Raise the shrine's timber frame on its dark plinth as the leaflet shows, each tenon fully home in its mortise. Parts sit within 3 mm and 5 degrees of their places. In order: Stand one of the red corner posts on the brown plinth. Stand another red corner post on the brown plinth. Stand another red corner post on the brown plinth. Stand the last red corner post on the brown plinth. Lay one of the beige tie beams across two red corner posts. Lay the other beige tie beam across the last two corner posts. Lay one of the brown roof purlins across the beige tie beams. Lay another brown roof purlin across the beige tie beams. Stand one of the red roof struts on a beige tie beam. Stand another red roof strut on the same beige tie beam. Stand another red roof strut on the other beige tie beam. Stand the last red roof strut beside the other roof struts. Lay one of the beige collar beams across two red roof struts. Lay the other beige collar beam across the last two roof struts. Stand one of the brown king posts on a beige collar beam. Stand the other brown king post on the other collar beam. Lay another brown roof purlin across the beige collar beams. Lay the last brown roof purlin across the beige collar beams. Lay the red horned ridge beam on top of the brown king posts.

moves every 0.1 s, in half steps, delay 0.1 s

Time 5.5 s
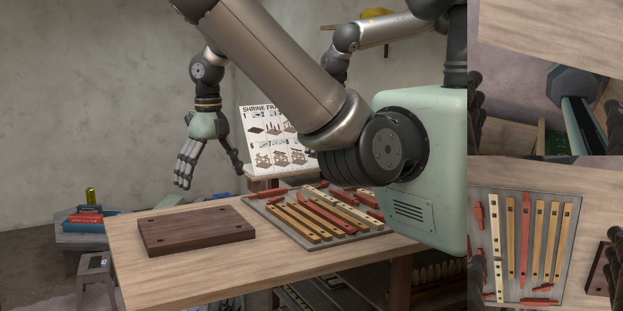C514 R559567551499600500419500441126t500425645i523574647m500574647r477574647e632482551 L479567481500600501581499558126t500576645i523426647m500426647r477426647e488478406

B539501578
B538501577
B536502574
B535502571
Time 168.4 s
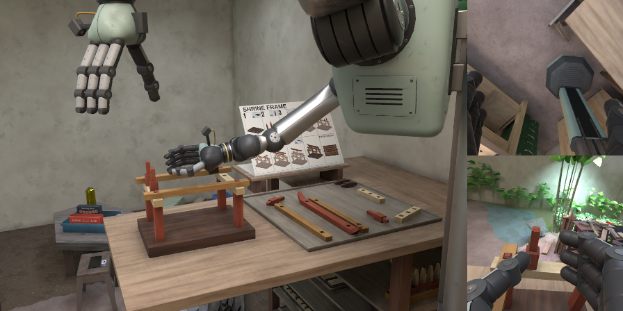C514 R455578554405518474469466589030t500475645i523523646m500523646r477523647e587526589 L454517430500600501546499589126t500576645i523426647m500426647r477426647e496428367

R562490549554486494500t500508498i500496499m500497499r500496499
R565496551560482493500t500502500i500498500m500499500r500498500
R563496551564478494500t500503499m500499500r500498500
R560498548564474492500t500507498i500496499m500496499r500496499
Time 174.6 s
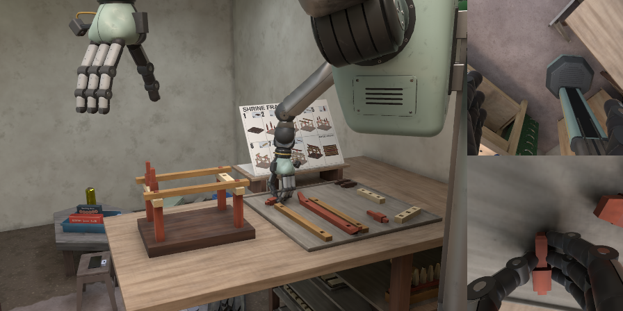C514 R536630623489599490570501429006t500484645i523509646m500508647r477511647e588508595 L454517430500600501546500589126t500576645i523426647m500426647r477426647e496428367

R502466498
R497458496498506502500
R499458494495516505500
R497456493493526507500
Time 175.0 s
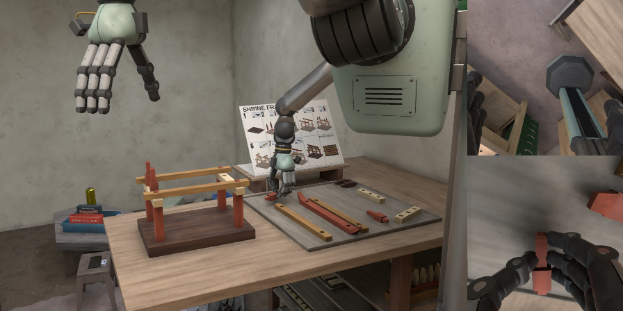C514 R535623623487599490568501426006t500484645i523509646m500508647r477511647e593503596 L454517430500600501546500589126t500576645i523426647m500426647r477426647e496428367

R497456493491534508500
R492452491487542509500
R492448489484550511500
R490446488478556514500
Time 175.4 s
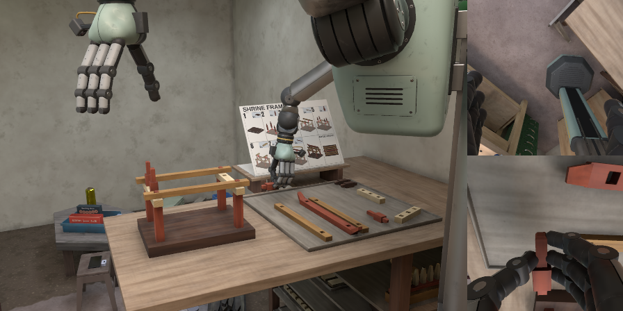C514 R534613621478597487544498410006t500484645i523509646m500508647r477511647e603500596 L454517430500600501546500589126t500576645i523426647m500426647r477426647e496428367

R487448486474562515500
R484450483472562514500
R486454482470560512500
R484456483465560511500
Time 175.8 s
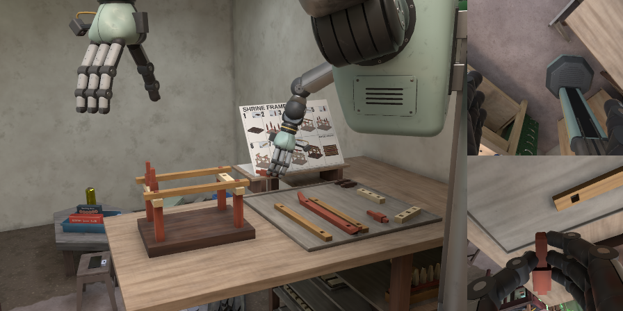C514 R530602618461590483501482402006t500484645i523509646m500508647r477511647e615498595 L454517430500600501546500589126t500576645i523426647m500426647r477426647e495428367

R482460481461560511500
R480462479460558512500
R482466479459554510500
R482468479457552508500
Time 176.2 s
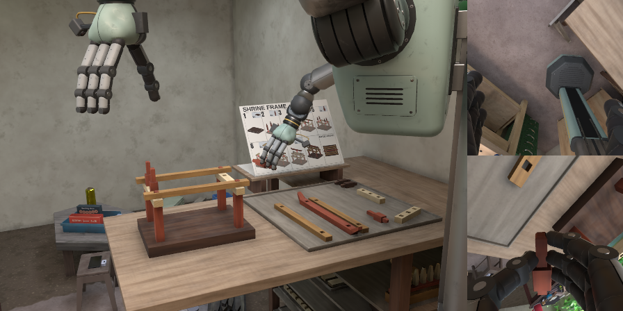C514 R526594615445581478463453420006t500484645i523509646m500508647r477511647e622497593 L454517430500600501546500589126t500576645i523426647m500426647r477426647e495428367

R479468477453552509500
R477470478451552509500
R475470476449548510500
R477472476447544508500
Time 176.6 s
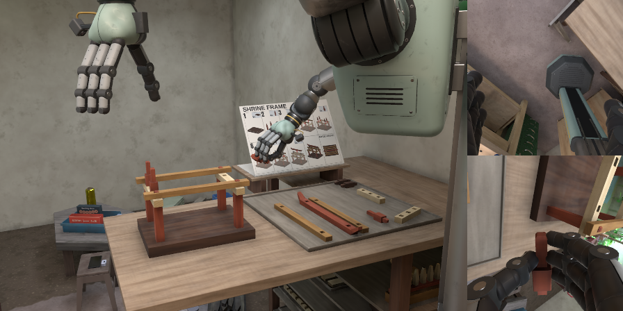C514 R520587610431568475443428461006t500484645i523509646m500508647r477511647e626497592 L454517430500600501546500589126t500576645i523426647m500426647r477426647e495428367

R475474474444544507500
R473474475444542507500
R473476475442538507500
R472476473440536505500
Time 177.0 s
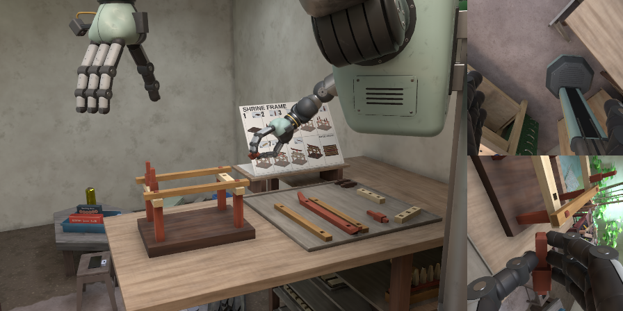C514 R514581605420553473442420513006t500484645i523509646m500508647r477511647e628498591 L454517430500600501546500589126t500576645i523426647m500426647r477426647e495428367

R470478471438532506500
R468478470436530506500e481510508
R465478468436528506500
R461476467436524506500
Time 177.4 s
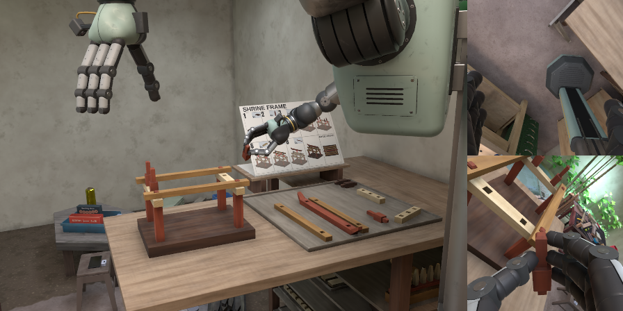C514 R507576599411537471454436561006t500484645i523509646m500508647r477511647e625500592 L454517430500600501546500589126t500576645i523426647m500426647r477426647e495428367

R464484462436520504500
R463482464442516505500
R463486466450514506500
R466492470460510504500
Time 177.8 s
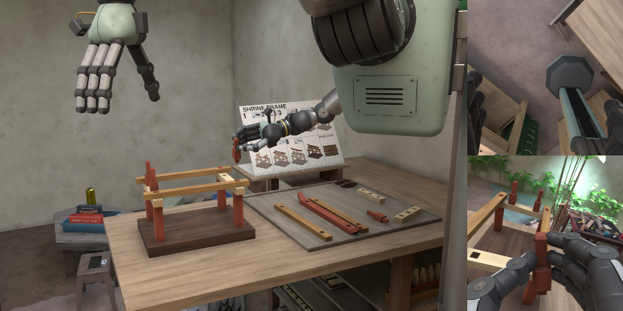C514 R498572592407520470465470589006t500484645i523509646m500508647r477511647e619506593 L454517430500600501546500589126t500576645i523426647m500426647r477426647e495428367

R470500471466506502500
R475512476478504502500
R480520481490502502500
R490522488t500523489i500487494m500488494
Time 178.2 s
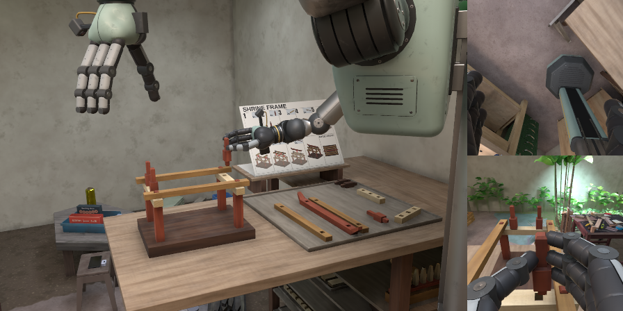C514 R492573587405512471470489595006t500484645i523509646m500508647r477511647e615510593 L454517430500600501546500589126t500576645i523426647m500426647r477426647e495428367

R497520493498500500500
R501512496
R502502498
hold
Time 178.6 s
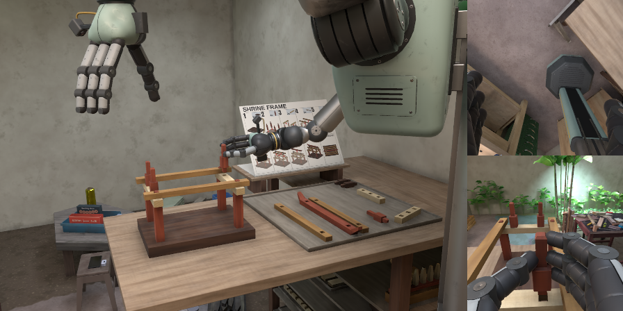C514 R491577586405511471470491595006t500484645i523509646m500508646r477511647e612514592 L454517430500600501546500589126t500576645i523426647m500426647r477426647e495428367

hold
hold
R500502498
R500504498
R500504500500500498500
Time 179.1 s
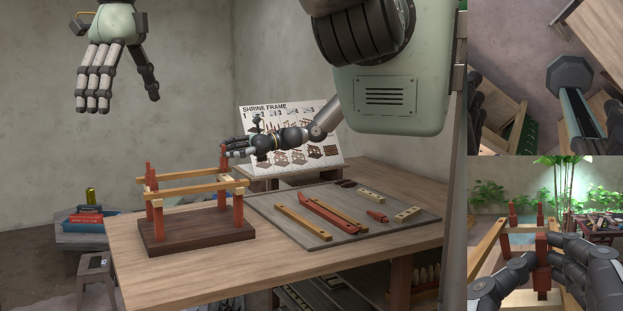C514 R490578586405511471470491595006t500484645i523509646m500508646r477511647e611514592 L454517430500600501546499589126t500576645i523426647m500426647r477426647e495428367

R502504500
R502506498
R502508498
R502508498
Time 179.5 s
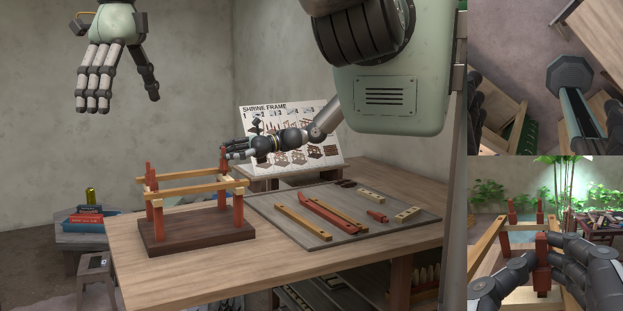C514 R490580586405512471470491595006t500484645i523509646m500508646r477511647e611515592 L454517430500600501546500589126t500576645i523426647m500426647r477426647e495428367

R502508498
R502508498
R502508498
R502508498
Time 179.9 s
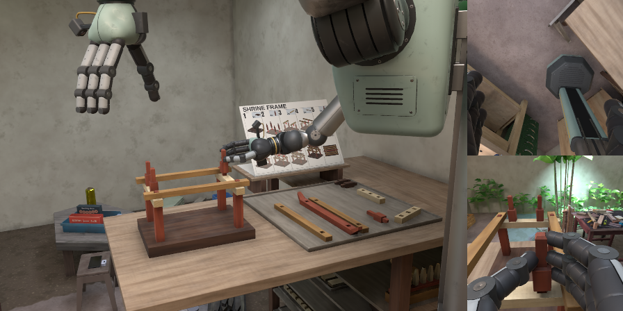C514 R490582586405512471470491595006t500484645i523509646m500508646r477511647e610517592 L454517430500600501546500589126t500576645i523426647m500426647r477426647e495428367

R502508498
R502508498
R502508498
hold
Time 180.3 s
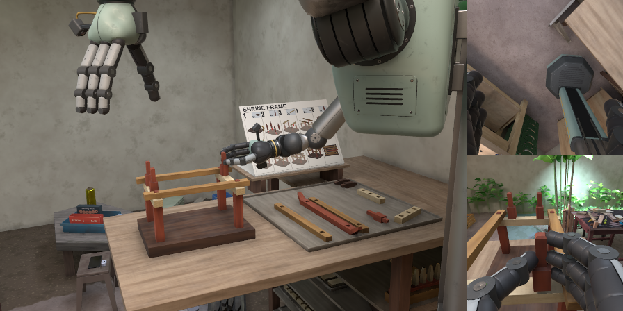C514 R490584586405512471470491595006t500484645i523509646m500508646r477511647e609518592 L454517430500600501546500589126t500576645i523426647m500426647r477426647e495428367

hold
Rt500517493i500490496m500491496r500490496
Rt500506498i500496499m500497499r500496499
Rt500499500i500501500m500501500r500501500
hold
Rm500501500r500501500
Rt500499500i500501500
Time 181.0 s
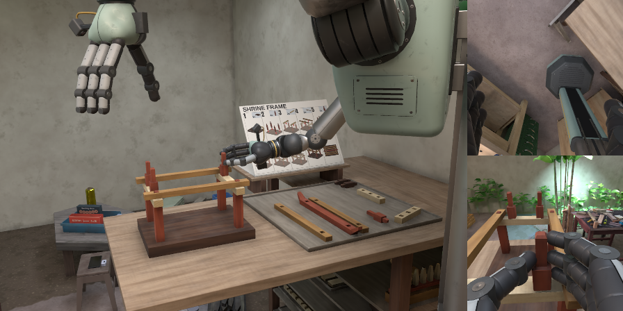C514 R490584586405512471470491595010t500482645i523511647m500509647r477513647e609518592 L454517430500600501546499589126t500576645i523426647m500426647r477426647e495428367

Rt500497500i500503500m500503500r500503500
Rt500493499i500509499m500508499r500508499
Rt500493499i500510499m500511499r500508499
Rt500496500i500507500m500509500
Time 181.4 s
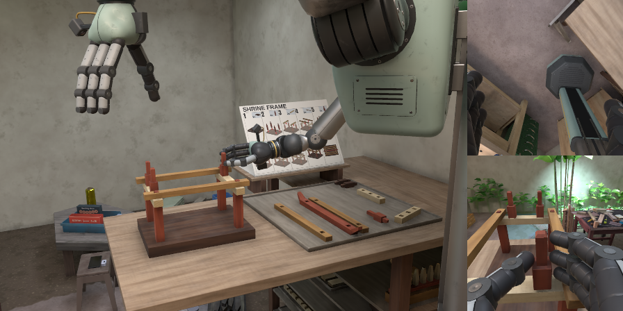C514 R490584586405512471470491595021t500477645i523518646m500516646r477519647e609518592 L454517430500600501546500589126t500576645i523426647m500426647r477426647e495428367

Rt500499500
Rt500501500
Rt500499500i500503500m500504500r500503500
R513492502m500503500
R525484505
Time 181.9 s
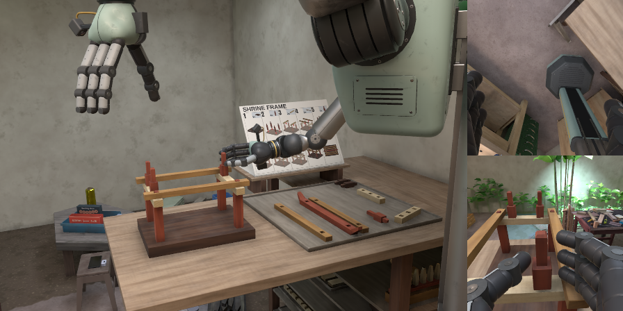C514 R491584586405512471470491595029t500475645i523522646m500522646r477522646e610518592 L454517430500600501546500589126t500576645i523426647m500426647r477426647e495428367

R536482505506500501500
R541482502515498501500
R547484501524494499500
R551486500535492499500t500502500i500499500m500499500r500498500
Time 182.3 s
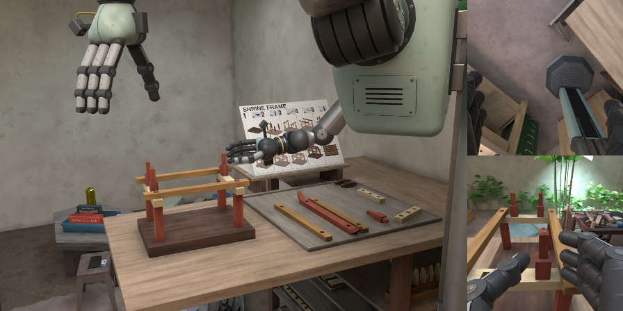C514 R498581588405514471469484594031t500474645i523523646m500524646r477524647e617511592 L454517430500600501546500589126t500576645i523426647m500426647r477426647e495428367

R557490499545490500500i500499500r500499500
R560492497551486500500t500507498i500497499m500497499r500497499
R564496496557482501500t500503500i500498500m500498500r500498500
R566496495563478500500t500504499r500498500
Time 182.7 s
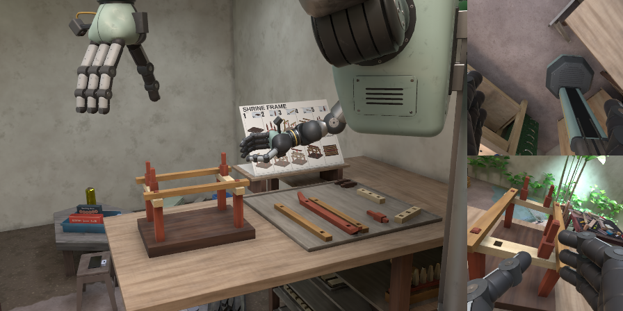C514 R511580588408525470462453580026t500478644i523522646m500522646r477522646e627502591 L454517430500600501546500589126t500576645i523426647m500426647r477426647e495428367

R566498495565474500500t500508497i500496499m500496499r500496499
R562500494565472500500t500499500i500501500m500501500r500501500
R556502495563470500500i500500501m500500501r500500501
R554502496561468500500t500496502r500501501
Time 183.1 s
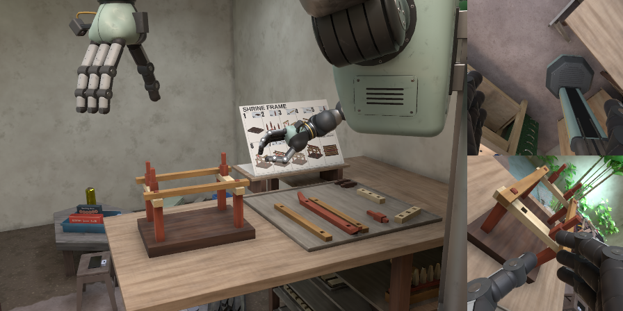C514 R525580587413540469451423539021t500481643i523520646m500520646r477520646e637493587 L454517430500600501546500589126t500576645i523426647m500426647r477426647e495428367

R554502494561466500500
R552502494559464501500e530476484
R552504496559460501500e527480483
R550504496557458501500
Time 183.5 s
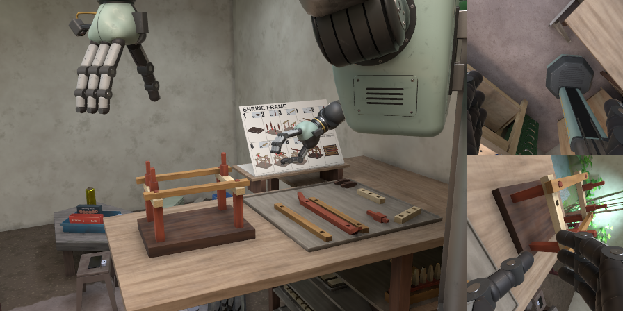C514 R537582586421553470448416488025t500478645i523521647m500521647r477521647e644487583 L454517430500600501546500589126t500576645i523426647m500426647r477426647e495428367

R550504494555456500500
R548504495553454500500
R548504495553452500500
R548506495551452498500
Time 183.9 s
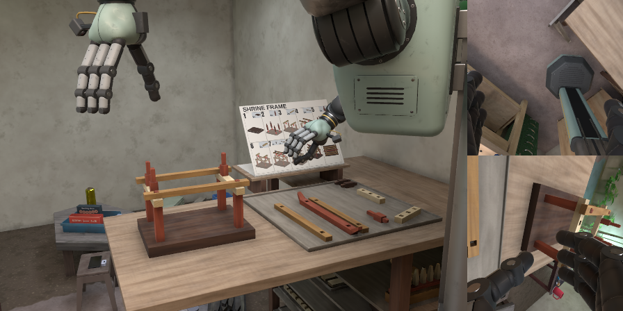C514 R548583586431566470461431439025t500478645i523521647m500521647r477521647e648481580 L454517430500600501546500589126t500576645i523426647m500426647r477426647e495428367

R546506495549450499500
R546506493545448500500
R546506495542446498500
R546508495542444498500
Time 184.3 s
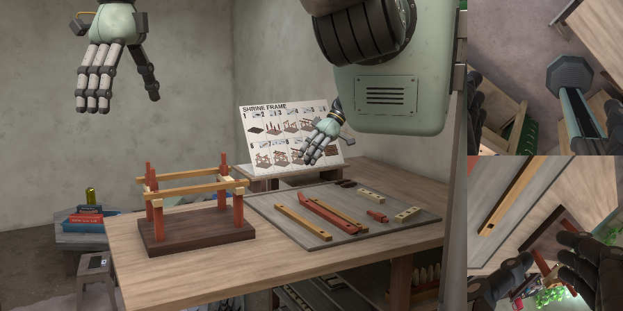C514 R558586585443577472490460409025t500478645i523521647m500521647r477521647e649476578 L454517430500600501546500589126t500576645i523426647m500426647r477426647e495428367

R546508495540442498500
R548508495538440497500
R548510493536440497500
R548512493532440498500e500490498
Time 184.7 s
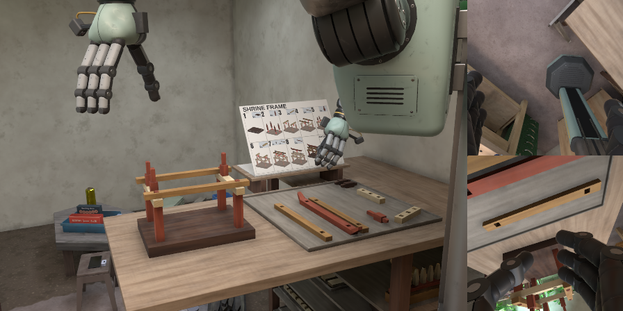C514 R569588585456586474532488406025t500478645i523521647m500521647r477521647e649472578 L454517430500600501546500589126t500576645i523426647m500426647r477426647e495428367

R548512495530438496500e500494498
R548512495530436496500
R550516494526434495500
R550518494523434494500
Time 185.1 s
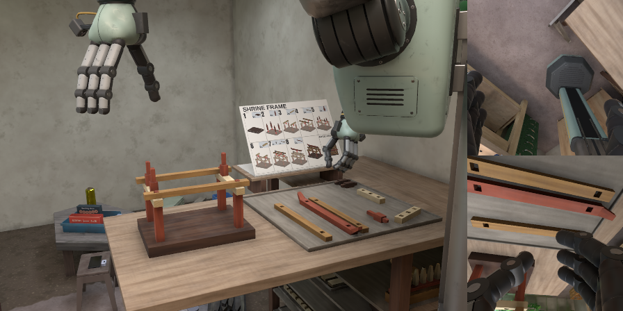C514 R580592584470593478572507431025t500478645i523521647m500521647r477521647e648469577 L454517430500600501546500589126t500576645i523426647m500426647r477426647e495428367

R550520494521434494500
R554522494519434494500
R554528494517432493500
R554532494513434493500
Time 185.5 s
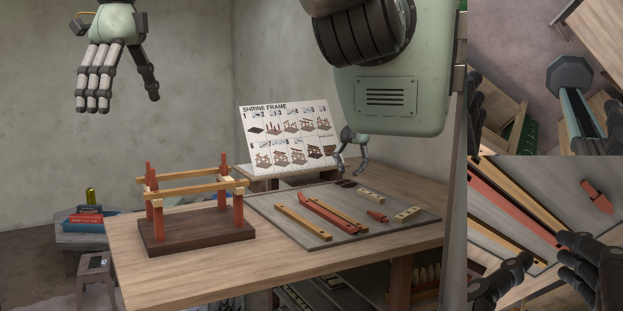C514 R591597584485597481596510476025t500478645i523521647m500521647r477521647e645468579 L454517430500600501546500589126t500576645i523426647m500426647r477426647e495428367

R552536494511438492500
R550538494509444492500
R544538494505452493500
R535536493503460493500
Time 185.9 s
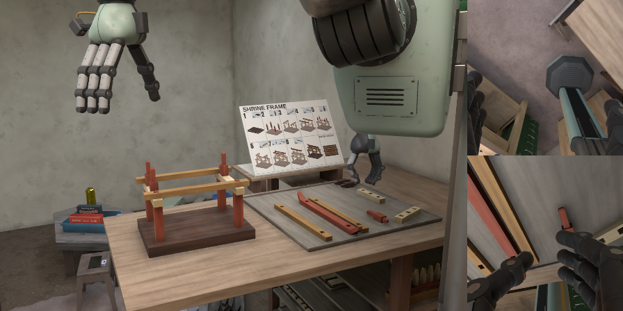C514 R602605583498599485598505521025t500478645i523521647m500521647r477521647e642472582 L454517430500600501546500589126t500576645i523426647m500426647r477426647e495428367

R529536494503470495500
R524536495502480498500
R518534497502490498500
R512530498
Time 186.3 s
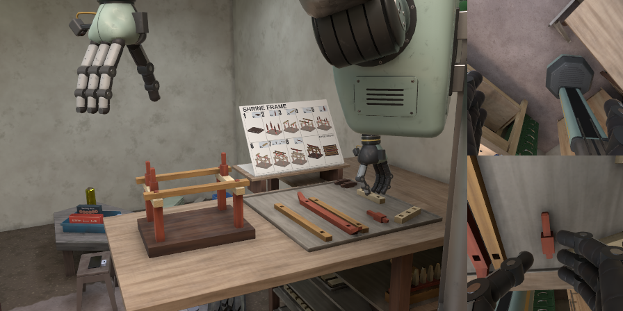C514 R608614583504599486591502541025t500478645i523521647m500521647r477521647e640478585 L454517430500600501546500589126t500576645i523426647m500426647r477426647e495428367

R507516497
R504504497
hold
hold
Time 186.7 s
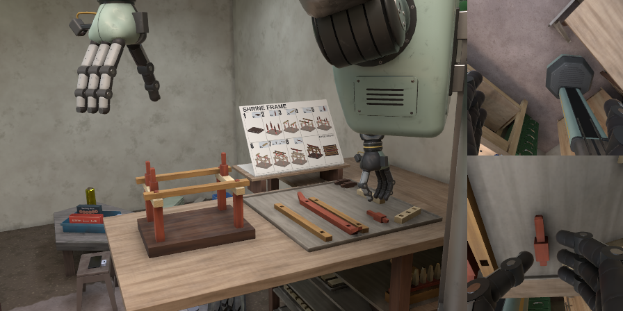C514 R609617582505599487591501541025t500478645i523521647m500521647r477521647e640479585 L454517430500600501546500589126t500576645i523426647m500426647r477426647e495428367

R495512495
R493528493
R495536495
R498538498
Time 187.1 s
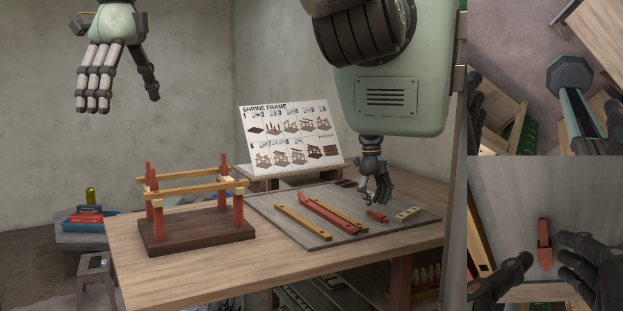C514 R608622582505599487591501541025t500478645i523521647m500521647r477521647e638484586 L454517430500600501546499589126t500576645i523426647m500426647r477426647e495428367

R499534496
R501528496
R504520497
R502514498
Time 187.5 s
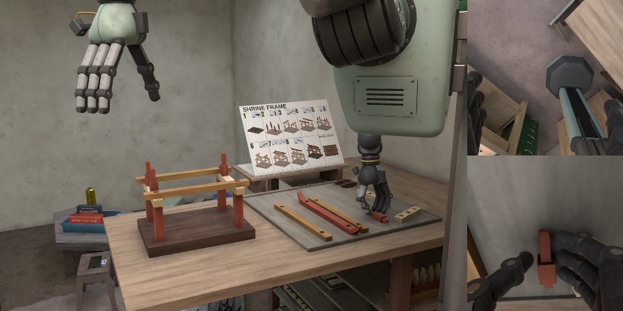C514 R608629582505599487591501541025t500478645i523521647m500521647r477521647e637490587 L454517430500600501546500589126t500576645i523426647m500426647r477426647e495428367

hold
hold
R502498498t500502500i500498500m500497500r500498500
Rt500505500i500494500m500494500r500495500
Rm500494500r500495500
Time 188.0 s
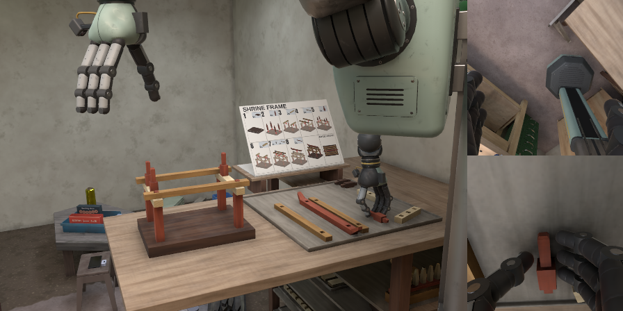C514 R608630582505599487591501541022t500479645i523520647m500519647r477520647e636491588 L454517430500600501546500589126t500576645i523426647m500426647r477426647e495428367

Rt500505500i500494500m500494500r500495500
Rt500505500i500494500m500494500r500494500
Rt500505500i500494500m500494500r500494500
Rt500499500i500497500m500494500r500499500
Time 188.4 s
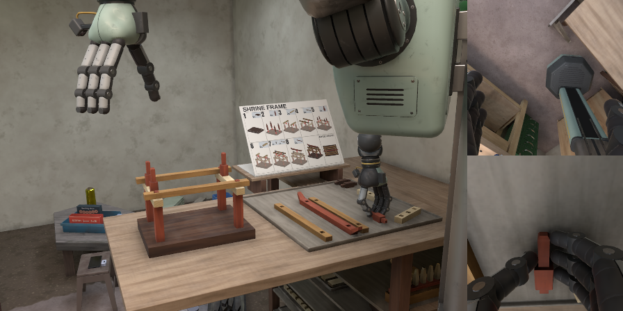C514 R608630582505599487591501541010t500484645i523513647m500512647r477514647e636491588 L454517430500600501546500589126t500576645i523426647m500426647r477426647e495428367

Rt500500499i500499499m500496499r500500499
Rt500510496i500494497m500495497r500494497
Rt500520492i500490496m500492496r500489496
Rt500525488i500488495m500489495r500486495
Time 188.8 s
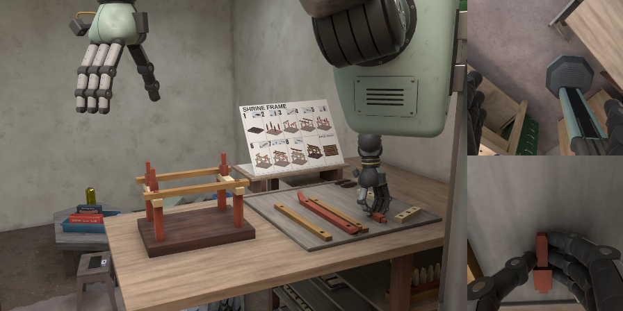C514 R608630582505599487591501541008t500484645i523511646m500509647r477513646e636491588 L454517430500600501546500589126t500576645i523426647m500426647r477426647e495428367

Ri500488495
Ri500487495m500488495
hold
hold
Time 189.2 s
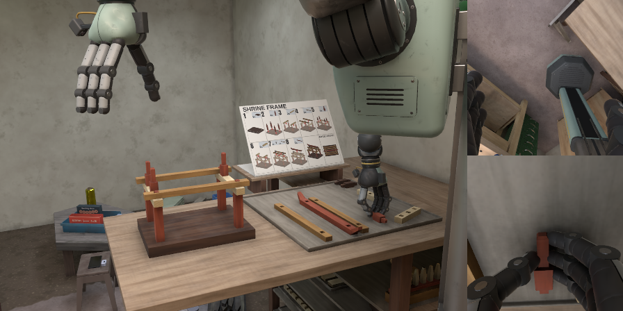C514 R608630582505599487591501541006t500485645i523511647m500509647r477513647e636491588 L454517430500600501546500589126t500576645i523426647m500426647r477426647e495428367

hold
hold
hold
R502498500
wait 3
R500484498
R497468496
